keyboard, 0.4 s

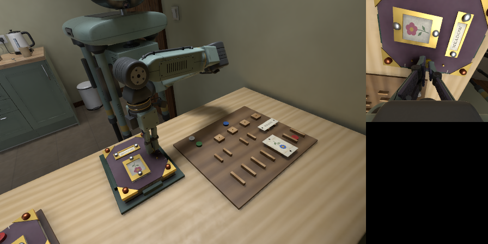R -144 400 440, 0 100 0, -68 0 74, 6. Base. Camera 1324, -6 58 81, 100 10 0

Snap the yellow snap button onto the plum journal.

> f14 x6
